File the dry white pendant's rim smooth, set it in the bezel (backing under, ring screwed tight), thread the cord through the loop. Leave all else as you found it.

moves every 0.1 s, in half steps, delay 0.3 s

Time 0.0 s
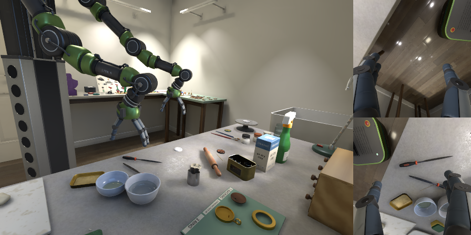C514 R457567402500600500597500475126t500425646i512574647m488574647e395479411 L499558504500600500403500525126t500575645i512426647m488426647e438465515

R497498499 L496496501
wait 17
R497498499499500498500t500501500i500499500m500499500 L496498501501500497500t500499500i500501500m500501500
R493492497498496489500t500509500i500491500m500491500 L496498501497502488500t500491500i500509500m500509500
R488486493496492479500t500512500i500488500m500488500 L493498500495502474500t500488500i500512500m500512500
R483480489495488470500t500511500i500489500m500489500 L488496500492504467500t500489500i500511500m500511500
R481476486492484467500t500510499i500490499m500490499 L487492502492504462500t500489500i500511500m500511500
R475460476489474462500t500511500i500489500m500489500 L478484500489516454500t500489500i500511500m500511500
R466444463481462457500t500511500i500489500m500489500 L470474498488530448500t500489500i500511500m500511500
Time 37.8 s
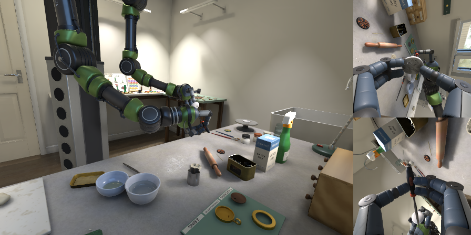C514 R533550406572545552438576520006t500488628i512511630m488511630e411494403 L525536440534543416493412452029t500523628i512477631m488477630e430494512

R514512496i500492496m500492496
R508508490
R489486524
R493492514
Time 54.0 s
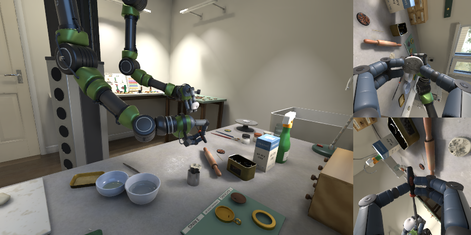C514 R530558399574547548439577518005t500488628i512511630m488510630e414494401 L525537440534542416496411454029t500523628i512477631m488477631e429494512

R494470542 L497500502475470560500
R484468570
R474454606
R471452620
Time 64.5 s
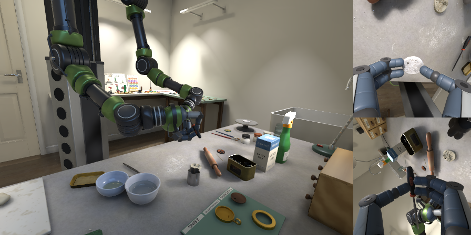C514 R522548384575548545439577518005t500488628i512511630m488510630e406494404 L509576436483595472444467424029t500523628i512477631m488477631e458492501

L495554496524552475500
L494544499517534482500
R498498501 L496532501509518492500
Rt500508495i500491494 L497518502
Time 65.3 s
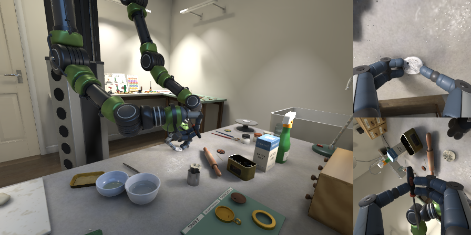C514 R522548384575548545439577518005t500488628i512511630m488510630e406494404 L508591435500600500410500457029t500523628i512477631m488477631e468486487

Lt500504500i500496500m500496500
Lt500505500i500495500m500495500
Lt500509501i500493500m500492500
Lm500494500
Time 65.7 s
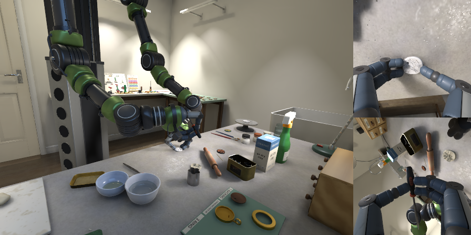C514 R522548384575548545439577518005t500488628i512511630m488510630e406494404 L508591435500600500410500457031t500524628i512476631m488476631e468486487

R498498501
hold
L498498501500496500500
L498498501500468500500
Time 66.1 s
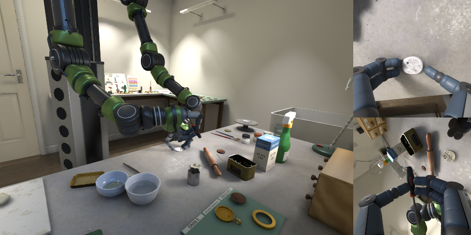C514 R522548384575548545439577518005t500488628i512511630m488510630e406494404 L508591436500600500410500457046t500532629i512469631m488469631e468486487

L498496501500432500500
L497496502499400498500
L497496502499386498500
L496496501499382498500
L497496499499382498500
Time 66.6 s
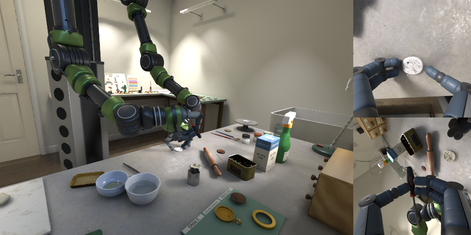C514 R522548384575548545439577518005t500488628i512511630m488510630e406494404 L508591435500600500417500445048t500533629i512468631m488468631e466487489

L497498499499380498500
L498498501499382498500
L498502501497386499500
L498502501497394499500
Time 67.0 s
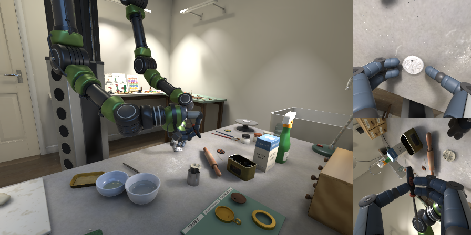C514 R522548384575548545439577518005t500488628i512511630m488510630e406494404 L508591436500600501466501406048t500533629i512468631m488468631e455492497

L499504498497414499500
L498502497497446499500
hold
L497498499499490498500
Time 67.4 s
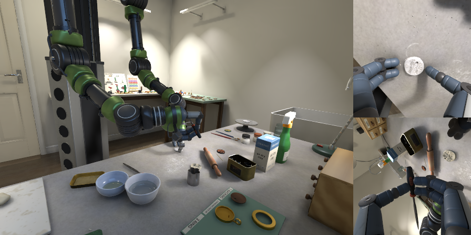C514 R522548384575548545439577518005t500488628i512511630m488510630e406494404 L508591436500600501529501404048t500533629i512468631m488468631e447493503

L498498501
hold
hold
hold
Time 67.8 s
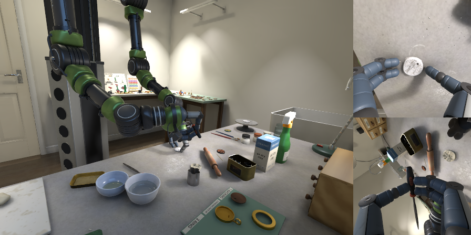C514 R522548384575548545439577518005t500488628i512511630m488510630e406494404 L508592435500600500551500414048t500533629i512468631m488468631e445494503

L498500501
L501502502
L501504502t500495500i500504500m500505500
hold
Li500505500m500505500
Lt500495500i500505500m500505500
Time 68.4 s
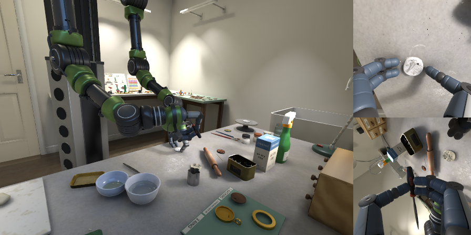C514 R522548384575548545439577518005t500488628i512511630m488510630e406494404 L508592435500600500551500414048t500533629i512468631m488468631e445494503

Li500505500m500505500
L497500502t500496501i500505500m500505500
Lt500496501i500505500m500505500
Lt500501500i500505500m500499500
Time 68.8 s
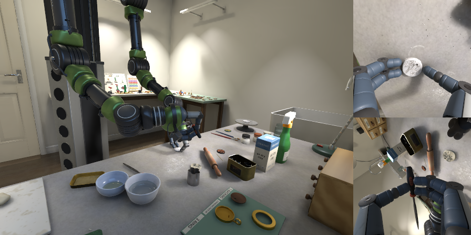C514 R522548384575548545439577518005t500488628i512511630m488510630e406494404 L508592435500600500551499414038t500528629i512473631m488474631e445494503

Lt500499500i500501500m500501500
Lt500496498i500502499m500503499
Lt500495498
hold
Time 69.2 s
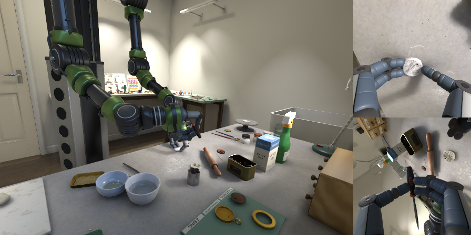C514 R522548384575548545439577518005t500488628i512511630m488510630e406494404 L508592435500600500551500414032t500526630i512478631m488477631e445494503

Li500502499m500503499
Lt500498500i500503499m500503499
Lt500497500m500504499
Lt500496499
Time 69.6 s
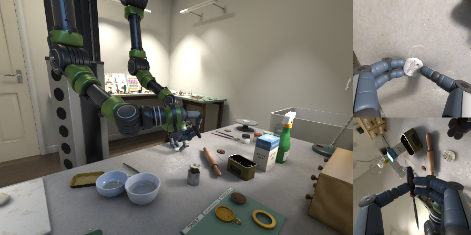C514 R522548384575548545439577518005t500488628i512511630m488510630e406494404 L508591435500600500551500414028t500523628i512479631m488478631e445494503

Li500504499
Lt500495498i500504498m500505498
L498500504
L498474504t500494498i500505498m500506498
L499444503498498501500
L502412503479488502500t500492497i500506497m500507497
L504398507460476500500
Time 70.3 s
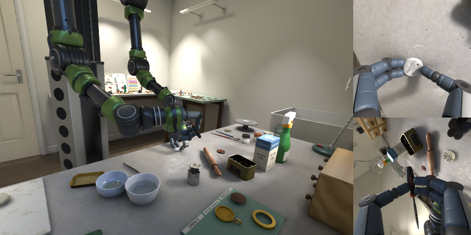C514 R522548384575548545439577518005t500488628i512511630m488510630e406494404 L508591435500600500551500414028t500523628i512479631m488478631e445494503

L506396513441464501500t500491496i500507497m500508497
L513396513433460501500
L523400516431458500500t500490495
L532402515431458500500
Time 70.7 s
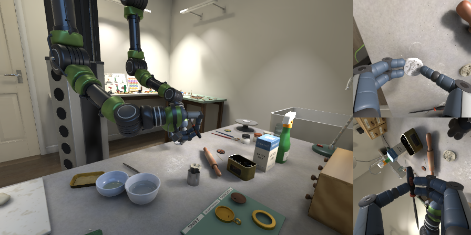C514 R522548384575548545439577518005t500488628i512511630m488510630e406494404 L509581435500600492555493417028t500523629i512479630m488478631e439494509

L538406518431456500500t500488494i500508496m500509496
R502500503 L543406517431456500500
R519506526 L543410517431456500500
R541514552 L543412517433458501500
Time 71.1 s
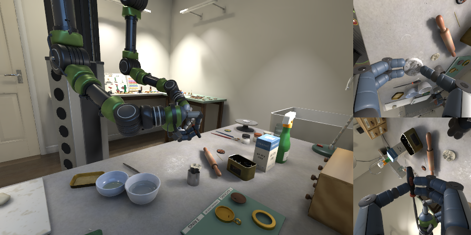C514 R522548384575548545439577518005t500488628i512511630m488510630e406494404 L512564437505590457571466439028t500523629i512479630m488478631e428493517

R559520571 L540418517436460501500
R566524579 L537420516438462500500
R559522571 L532434515448466501500
R536514548 L521454510464476500500
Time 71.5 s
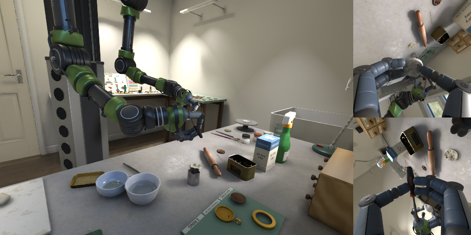C514 R524549387575548545439577518005t500488628i512511630m488510630e407494404 L518549438518568429582450473028t500523629i512479630m488478631e421492519

R516506525
hold
hold
L498498501
